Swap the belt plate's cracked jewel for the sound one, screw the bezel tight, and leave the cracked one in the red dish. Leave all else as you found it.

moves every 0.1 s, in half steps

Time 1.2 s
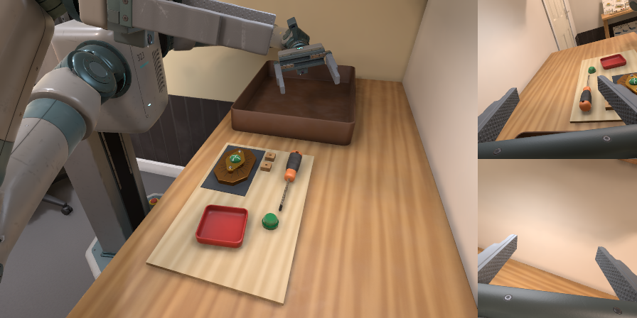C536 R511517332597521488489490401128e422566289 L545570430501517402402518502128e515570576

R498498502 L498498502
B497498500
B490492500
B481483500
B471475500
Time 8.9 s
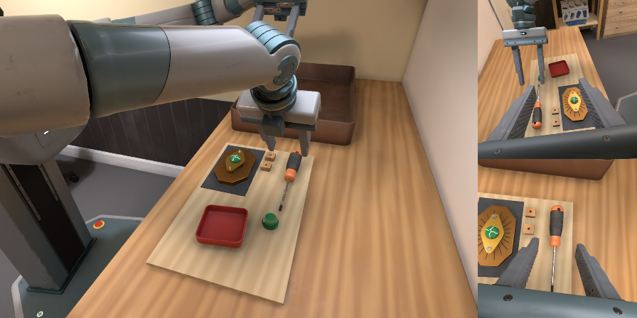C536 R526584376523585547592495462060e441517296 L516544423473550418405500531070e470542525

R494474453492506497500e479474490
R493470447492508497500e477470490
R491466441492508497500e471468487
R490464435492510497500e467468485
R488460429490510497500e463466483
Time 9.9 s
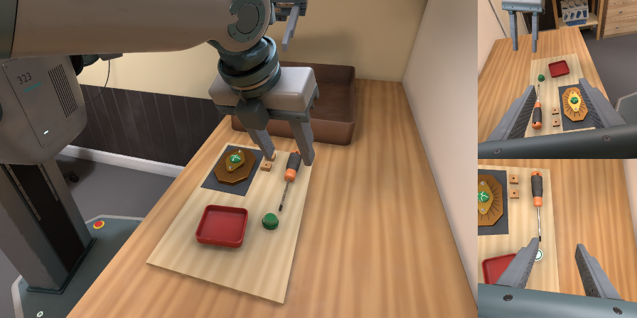C536 R521569347534588532585485450060e423503287 L516544423473550418405500531070e470542525

R466448405492516497500e438468476
R461448402492518497500e434470474
R457448400492518497500e428472471
R451448399494520497500e426474473
R447450401494520497500e422478473
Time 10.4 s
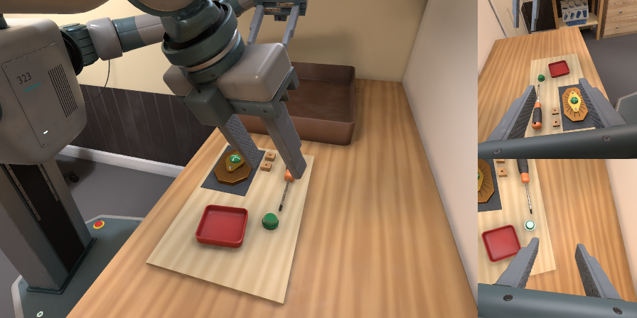C536 R513558326540589523577481440060e408496280 L516544423473550418405500531070e470542525

R443454402496520498500e418484473
R439456402498520498500e416490470
R432462406500520498500e414494470
R430464409500520498500e414500470
R428470413502520498500e414506472
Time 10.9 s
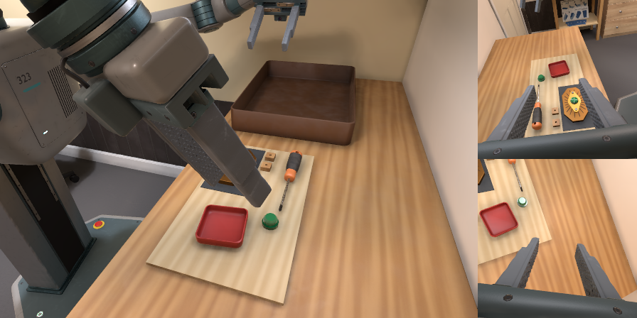C536 R500550306545588517567479429060e388495273 L516544423473550418405500531070e470542525

R425476419502520498500e416512472 L498498502
R424482425504518498500e418518473
R424488431506518499500e420524473
R423494439508516501500e424530473
R424500447510514501500e428536473
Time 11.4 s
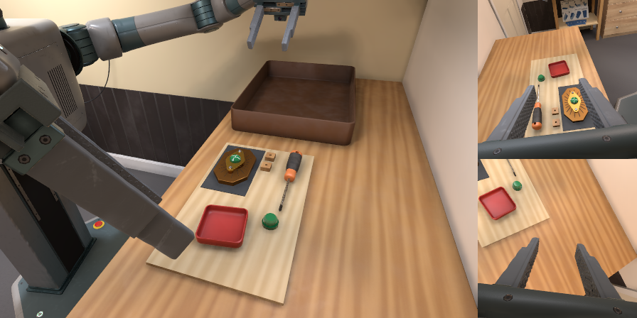C536 R484548291548586515557482420060e370499267 L516544423473550418405500531070e470542525

R428504455510514501500e432542474
R431510462512512501500e438546476
R436516470512510501500e444550477
R442520479514508501500e450554477
R447524489514506501500e456558478
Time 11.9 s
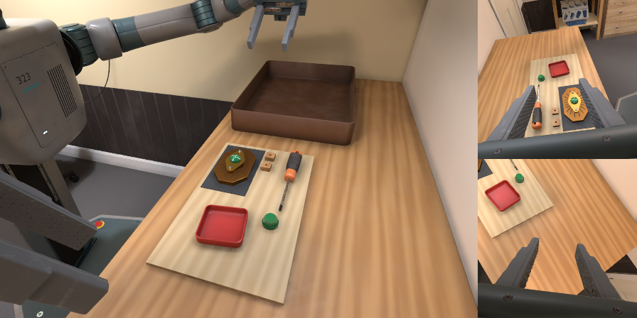C536 R471551284550584519551489415060e355511261 L516544423473550418405500531070e470542525

R450526498514504501500e464562479
R455528506514502501500e470562481
R463528513514500501500e478562482
R468528519514498501500e486564483
R473528528512496501500e493562483
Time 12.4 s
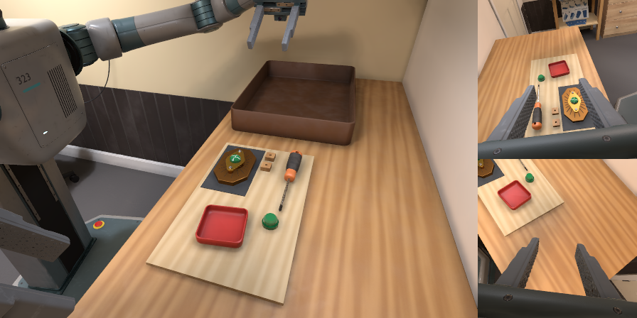C536 R463557285550582528550498413060e348525257 L516544423473550418405500531070e470542525

R477528534512494501500e501564484
R480526538510492501500e507564485
R484524543510492501500e513566485
R488522547510490501500e523564486
R491520551508488501500e529558489
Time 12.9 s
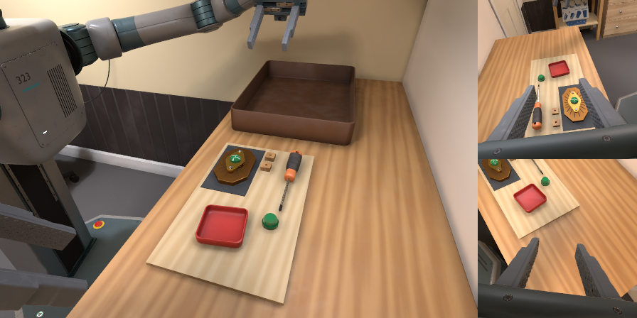C536 R460562293548579536555505416060e349537254 L516544423473550418405500531070e470542525

R495516554508488501500e535556489
R497512556506486501500e541554490
R499508558504486500500e545552492
R499508558504486500500e547544492
R499506558502486500500e547542494
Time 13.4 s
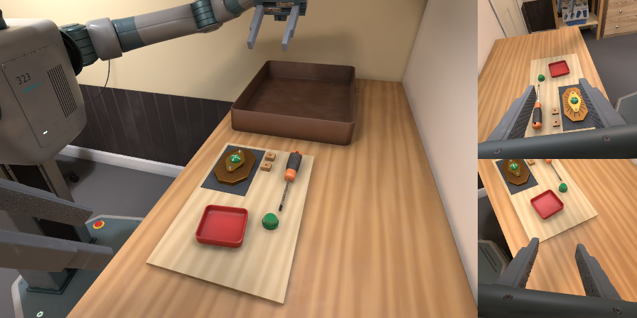C536 R460565304544578544562508422060e355547252 L516544423473551418405500531070e470542525

R499502556500486500500e549538496
R499500556500484498500e548530498 Le500498498
R499498554500486498500e548524498 Le500498498
R497498552498486500500
R498496550496486500500e550516501 Le500500496
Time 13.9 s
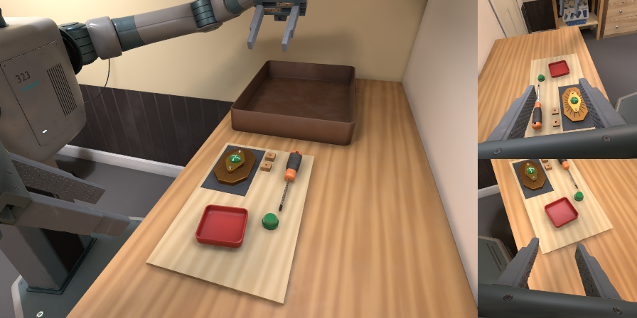C536 R460565315540578548570507429060e364552251 L516544423473550418405500531070e470542525

R500496548496486500500e548508502 Le500500496
R498494546496488500500e542504504
R498492544496488498500e544504504
R496492540494488497500e540500504 Le503500494
R497494536494490497500e536498503
